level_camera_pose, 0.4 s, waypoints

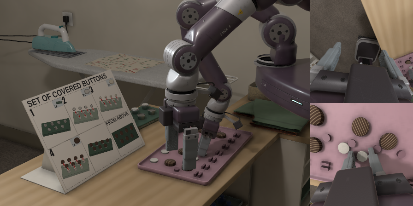R 162 699 1521, -26 96 2, 11 1 99, 34. L 57 464 985, 0 100 0, -33 0 95, 94. Base. Camera 1503, 0 33 94, 100 0 0
R541675630474596502511501599034 L514616496500600500467500595094 B500500500

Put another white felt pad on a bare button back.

hold
